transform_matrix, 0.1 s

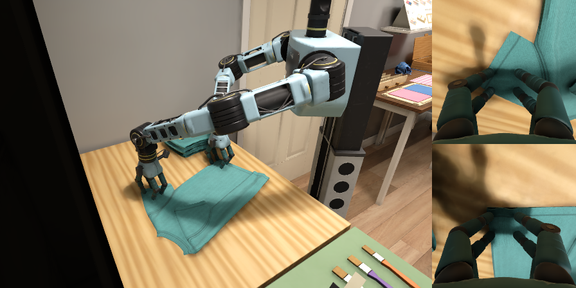R 361 20 17, 0 0 -100, -83 56 0, 32, tips 19 -24 131, 19 24 131, -19 24 131, -19 -24 131. L 586 219 18, 0 0 -100, -83 56 0, 32, tips 18 24 131, 19 -24 131, -19 -24 131, -19 24 131. Base. Camera 323 979 651, 5 -87 -50, -100 -5 0
right matrix: -0.563 -0.826 -0.003 0.361 -0.826 0.563 0.003 0.020 -0.001 0.004 -1.000 0.017; gripper: 0.032; thumb: 0.019 -0.024 0.131; index: 0.019 0.024 0.131; middle: -0.019 0.024 0.131; ring: -0.019 -0.024 0.131
left matrix: -0.562 -0.827 -0.003 0.586 -0.827 0.562 0.002 0.219 0.000 0.004 -1.000 0.018; gripper: 0.032; thumb: 0.018 0.024 0.131; index: 0.019 -0.024 0.131; middle: -0.019 -0.024 0.131; ring: -0.019 0.024 0.131
base: 0.000 0.000 0.000

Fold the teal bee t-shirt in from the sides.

right matrix: -0.563 -0.826 -0.003 0.360 -0.826 0.563 0.003 0.020 -0.001 0.004 -1.000 0.014; gripper: 0.033; index: 0.019 0.025 0.131; ring: -0.019 -0.025 0.131
left matrix: -0.562 -0.827 -0.002 0.587 -0.827 0.562 0.001 0.219 0.000 0.002 -1.000 0.015; thumb: 0.018 0.024 0.132
